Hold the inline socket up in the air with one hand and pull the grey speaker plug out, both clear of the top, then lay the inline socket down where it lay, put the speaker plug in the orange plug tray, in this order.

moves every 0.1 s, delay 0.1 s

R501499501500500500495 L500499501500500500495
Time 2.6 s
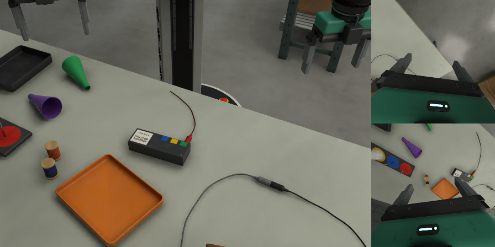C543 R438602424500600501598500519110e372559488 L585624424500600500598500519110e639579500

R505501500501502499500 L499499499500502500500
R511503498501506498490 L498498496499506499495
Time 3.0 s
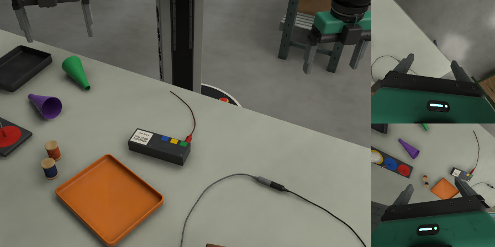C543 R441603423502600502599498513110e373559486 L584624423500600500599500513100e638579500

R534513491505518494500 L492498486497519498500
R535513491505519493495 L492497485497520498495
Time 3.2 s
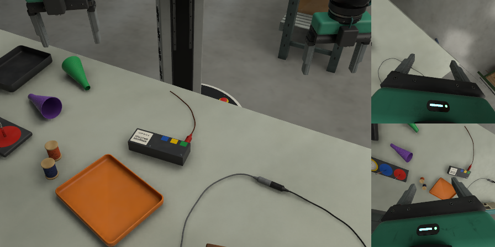C543 R447606421506600505600494501095e376559483 L583624420502600498600498501095e636578498

R535512492504519493500e518501483 L492497486497519498500
R535512492504519493495e519501483 L491497486497519498495
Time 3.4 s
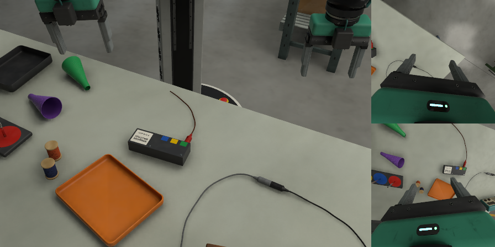C543 R455609418512599507599489487090e379559479 L581623417502600496599497486090e634578496

R535513491504518493500e519503483 L491498486497520498500
R535514491504518493495 L492499485497520498495
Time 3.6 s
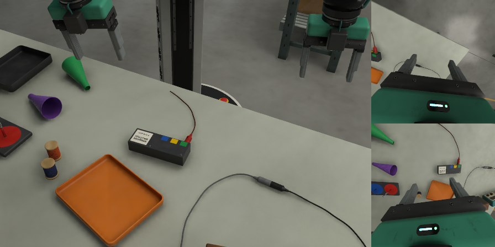C543 R462612416517598508595485473085e383559476 L579623414503600493596495472085e631578494

R534513491504518494500 L492499485497519497500
R534513491505519494495 L491499486497519497495
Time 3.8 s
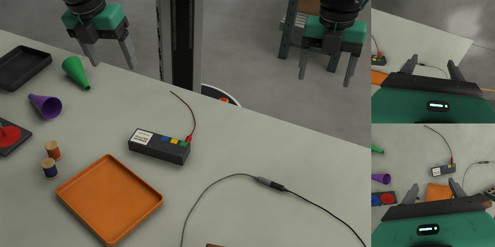C543 R469615414523597509590482460080e386560473 L577623410503600491591493459080e629577492

R534513490504519493500 L490498486497519498500
R534514490504519493495 L492499485497519498495
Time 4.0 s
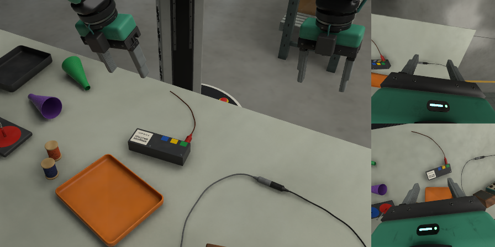C543 R476618411528596509583480448075e390561470 L575623407504599489584491447075e626577490

R534514490504518493500e519506487 L491500485497520498500e486498491
R534513490504518493495 L491500486497520498495
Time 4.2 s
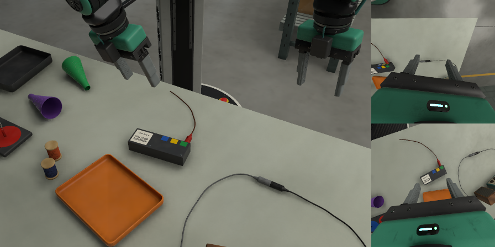C543 R483621409534594507574478436070e393563467 L573623403503599486575488435070e624577489

R534514490504519493500 L491500486497519498500
R533514490504519493495 L492500486497519498495
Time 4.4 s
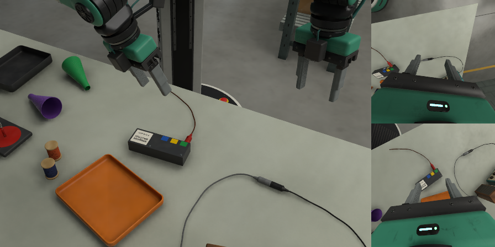C543 R490624406539592505564477426065e397564464 L571623400502599484565486425065e622576487

R533514490504518493500 L491501486497519498500
R533515490504518494495 L490502486497519498495
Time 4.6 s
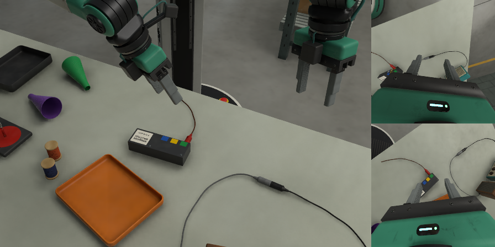C543 R497627404544590503552477418060e400566462 L569624397501598482554484417060e619577486

R533515489504519494500 L491503486497519498500
R533515489504519493495 L491503486497520498495
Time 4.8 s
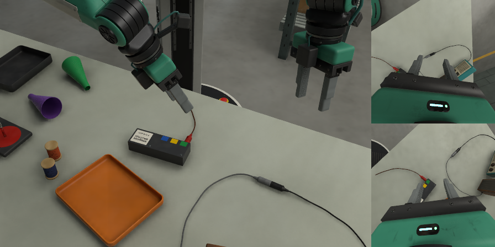C543 R504631401548588499539478411055e404568460 L567624394500598480541481411055e617577485

R531515489504519493500e522509490 L492504486497519498500
R531517490504519493495e524507490 L491505486497519498495
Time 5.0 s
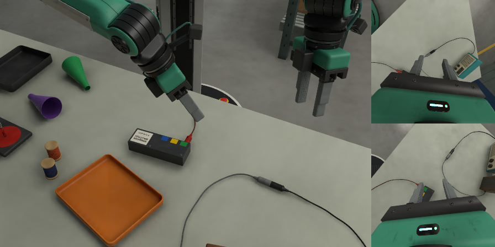C543 R511634398552585495525479405050e408570458 L565625391498598478528479406050e614578483

R531517489504518494500 L492506487497519497500
R530517489504518494497 L491507488497520497497
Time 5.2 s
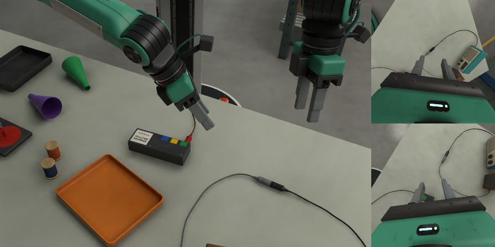C543 R517638396555583491511482402045e413571456 L563627388497597476514477404045e612579482

R530518489504519493500 L492509489497520498500e486505493
R529519489504519493500 L493510490497519498500e487505494
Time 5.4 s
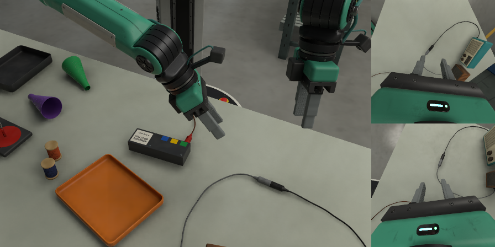C543 R523642393557581486497485401042e418572454 L561628385495597475500475403042e609580481

R528520490504519494500 L494511491497519498500
R527522490504519494500 L494513492497519498500
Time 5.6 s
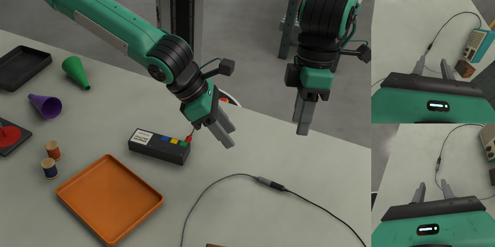C543 R530646390559579481483489402042e423574452 L560631382493596474486473405042e607581480

R525523490504518494500 L495513493497519498500
R522525491504518494500 L496513495497519498500
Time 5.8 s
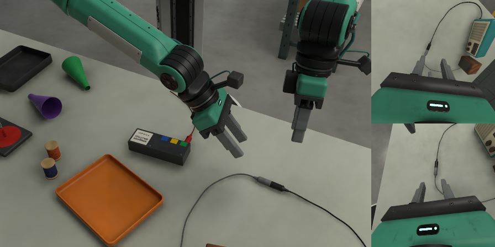C543 R535651388559577475469493405042e429575451 L558634380490596473472472408042e605583479

R516521493503515495500 L497512498498516499500
R510514496502510496500 L498508500498511499500
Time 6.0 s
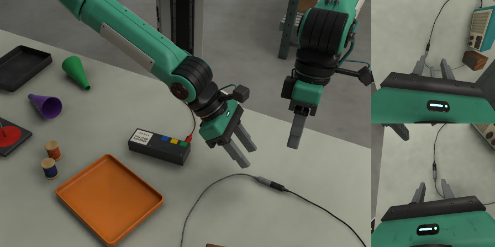C543 R539657386559575470458498409042e435576450 L557637379488596473459471413042e604585479

R504507498501506498500 L499504501499505499500
hold
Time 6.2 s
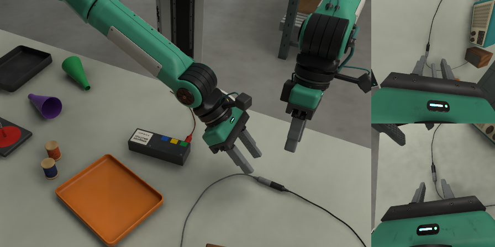C543 R541660385559574468452500412042e439577449 L557639379487595473454470417042e604586479

R500499501 L500499501500500500500
L500499501
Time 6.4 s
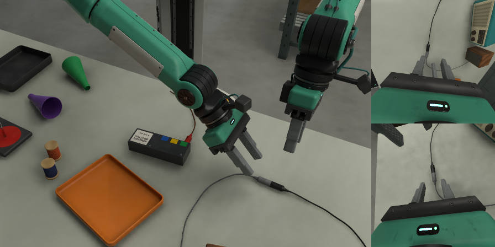C543 R541660385559574467451500413042e440576449 L557639379487595473453470417042e604587479

hold
R500499502
hold
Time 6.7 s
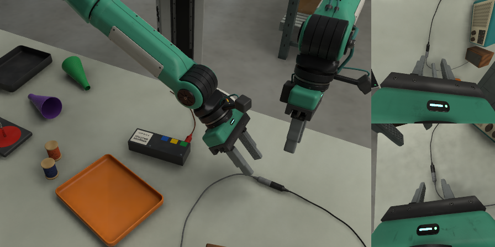C543 R541660385558574467451500413042e440576449 L557639379487595473453470417042e604587479

L500498503
hold
L500498502
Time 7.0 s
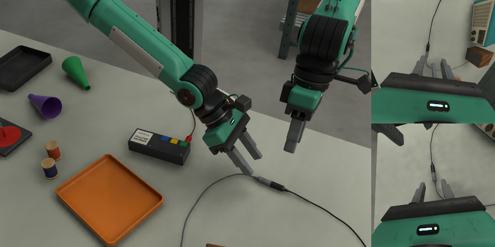C543 R541660385558574467451500413042e440576449 L557639379487595473453470417042e604587479

hold
hold
R504504499
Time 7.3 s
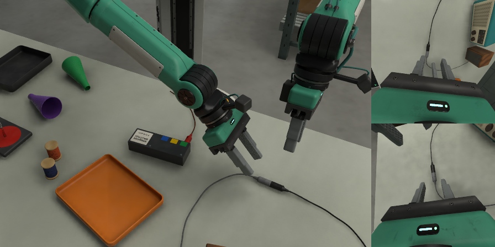C543 R541660385558574467451500413042e440576449 L557639379487595473453470417042e604587479

R508509496500500500496
R511514494
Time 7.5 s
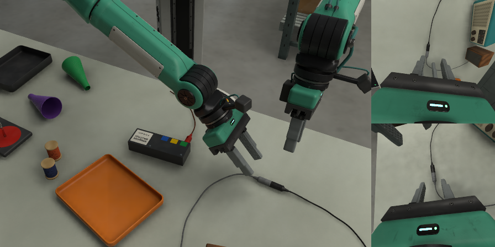C543 R542661384558574467451500413042e441577449 L557639379487595473453470417042e604587479

R511515493500500500496
R510513495
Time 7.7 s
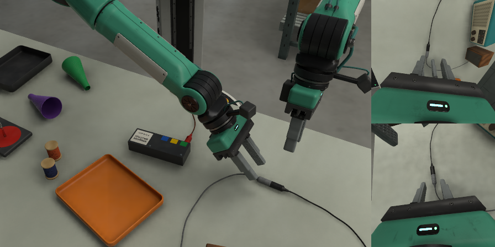C543 R544664383558574467451500413038e443581449 L557639379487595473453470417042e604587479

R507509496500500500496
R505504498
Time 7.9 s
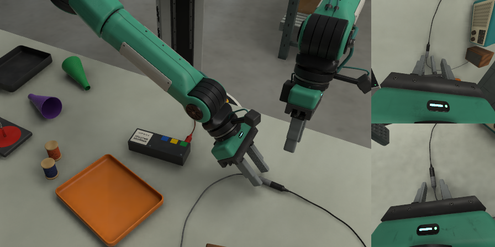C543 R546667381558574468451500413034e446585449 L557639379487595473453470417042e604587479

R503502500
hold
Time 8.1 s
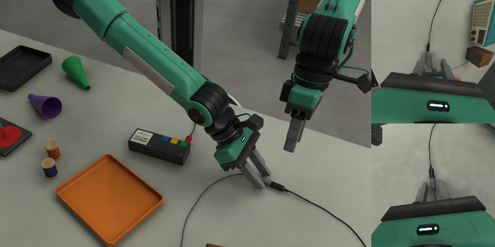C543 R547668380559574468451500413030e447587449 L557639379487595473453470417042e604587479

hold
R500500501499500500470
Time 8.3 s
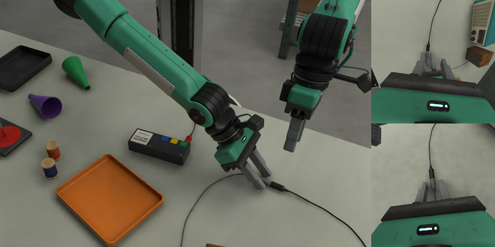C543 R547668380559574468451500413030e448588449 L557639379487595473453470417042e604587479

hold
hold
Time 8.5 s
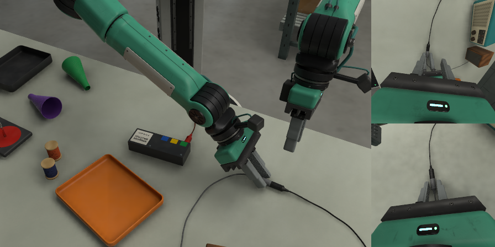C543 R548668380559574468452500413013e448588449 L557639379487595473453470417042e604587479

R500500501
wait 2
R500494501
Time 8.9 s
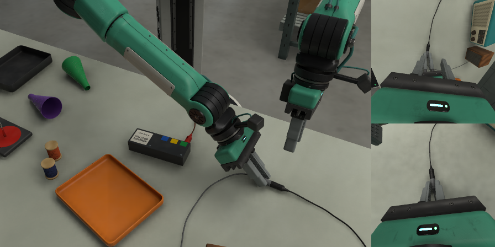C543 R548668380559574467451500413012e448587449 L557639379487595473453470417042e604587479

R500487501
R500475501501500499500
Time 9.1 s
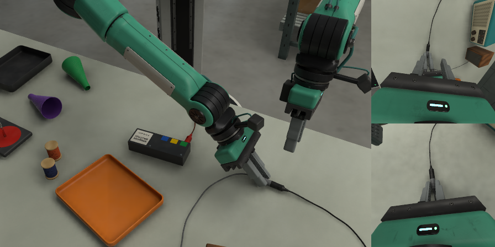C543 R548668380559574467451500413012e448587449 L557639379487595473453470417042e604587479

R499467502
R499464502e497481500 Le495501498
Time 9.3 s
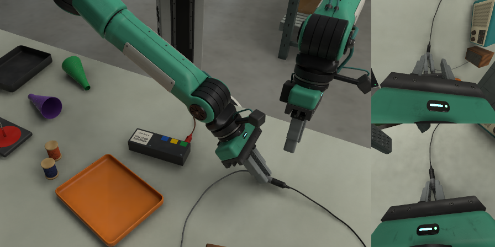C543 R548664380559574468451500413012e447584449 L557639379487595473453470417042e604587479

R500466502501500500500
R500474502
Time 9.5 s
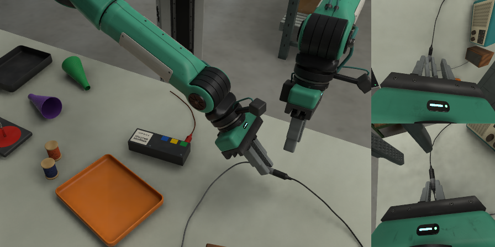C543 R547656380559574468451501413012e445579449 L557639379487595473453470417042e604587479

R500483501
R500491501
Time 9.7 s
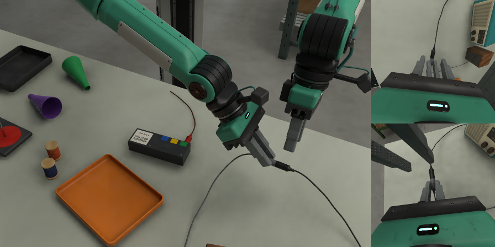C543 R547651380559574468451502413012e445576449 L557639379487595473453470417042e604587479

hold
hold
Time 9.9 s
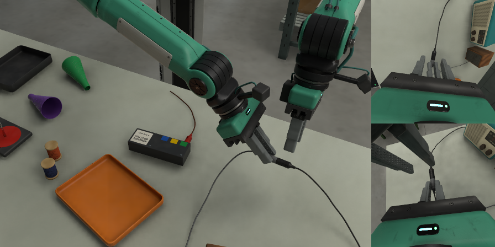C543 R548649380559574469451502413012e444575449 L557639379487595473453470417042e604587479

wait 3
R500498502
R500498503
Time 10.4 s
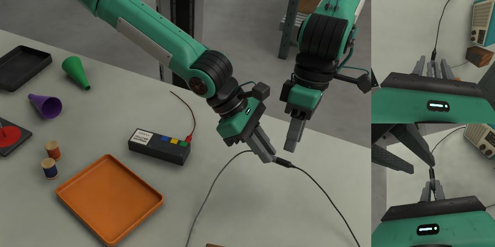C543 R548649380559574469451502413012e444575449 L557639379487595473453470417042e604587479

hold
hold
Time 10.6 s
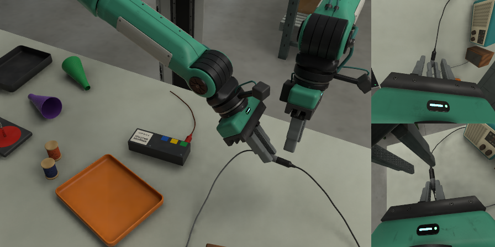C543 R548648380559574469451502413012e444574449 L557639379487595473453470417042e604587479

hold
L498505500
L496512498500501501495
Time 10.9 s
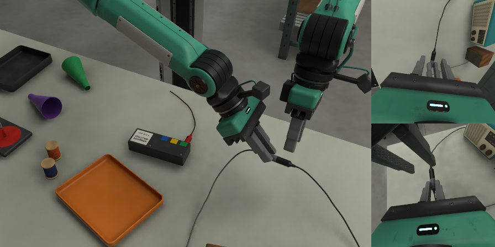C543 R548648380559574469451502413012e444574449 L557639379487595473453470417042e604587479

L495518496
L495520495500501501492
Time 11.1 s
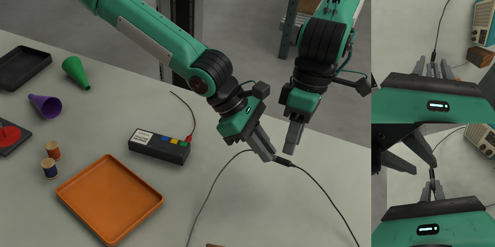C543 R548648381559574469451502413012e444574449 L556641379486595473453470417041e603588479

L495518497
L496512498500500500495
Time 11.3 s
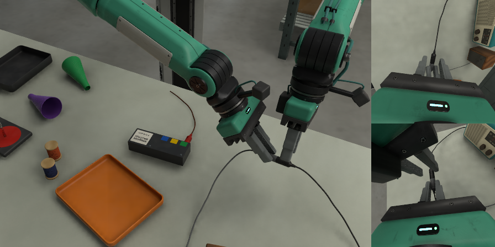C543 R548649380559574469451502413012e444574449 L555646377485595474453470417033e600590478

L498506499
L500503501
